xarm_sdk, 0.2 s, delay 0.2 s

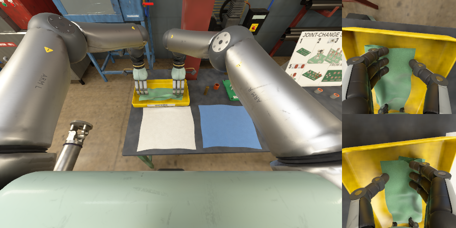R 635 -40 16, -20 0 -98, -98 -2 20, 40, tips 0 -29 145, 23 28 147, 0 28 147, -23 28 147. L 632 168 16, -19 -1 -98, 98 2 -19, 40, tips 0 29 145, 23 -28 147, 0 -28 147, -23 -28 147. Base. Head 0 57. Camera 126 1 534, 54 0 -84, 0 -100 0
right.set_servo_cartesian([634.9, -40.4, 16.0, 168.4, 0.3, -88.6])
right.set_gripper_position(268)
right.move_thumb(0.0, -29.2, 144.8)
right.move_index(23.0, 28.2, 146.5)
right.move_middle(0.0, 28.3, 146.5)
right.move_ring(-23.0, 27.9, 146.7)
left.set_servo_cartesian([631.8, 167.6, 15.7, -168.8, 0.1, 91.4])
left.set_gripper_position(270)
left.move_thumb(0.0, 29.4, 145.1)
left.move_index(23.0, -28.3, 146.6)
left.move_middle(0.0, -28.4, 146.8)
left.move_ring(-23.0, -28.1, 146.7)
base.move(0.0, 0.0, 0.0)
head.move(0.0, 57.3)

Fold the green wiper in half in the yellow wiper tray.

right.set_servo_cartesian([634.3, -39.9, 11.5, 168.0, 0.3, -88.7])
right.set_gripper_position(276)
right.move_thumb(0.0, -29.7, 144.9)
right.move_index(23.0, 28.6, 146.5)
right.move_middle(0.0, 28.6, 146.5)
right.move_ring(-23.0, 28.0, 146.7)
left.set_servo_cartesian([629.8, 167.9, 11.2, -168.6, 0.1, 91.4])
left.set_gripper_position(273)
left.move_thumb(0.0, 29.3, 145.3)
left.move_index(23.0, -28.0, 146.5)
left.move_middle(0.0, -28.2, 146.5)
left.move_ring(-23.0, -28.3, 146.7)
base.move(0.0, 0.1, 0.0)
head.move(0.1, 57.3)
